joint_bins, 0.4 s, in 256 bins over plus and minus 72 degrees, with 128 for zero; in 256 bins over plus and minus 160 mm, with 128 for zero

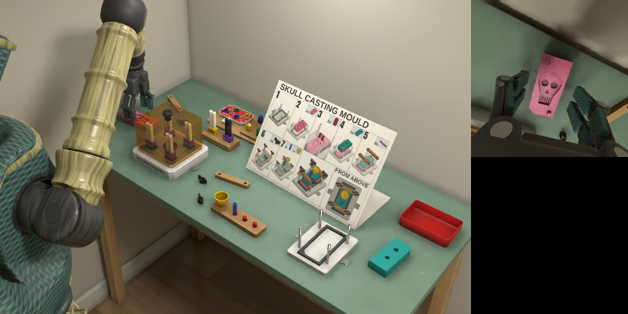R joints 132 -9 28 87 -20 -47 134, 772 105 55, 0 0 -100, 100 -8 0, 78. Torso joints 536. Base. Camera -669 -1052 1230, 70 38 -60, 47 -88 0

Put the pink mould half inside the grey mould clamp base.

126 127 126 129 128 132 127 177 128 128 128 128
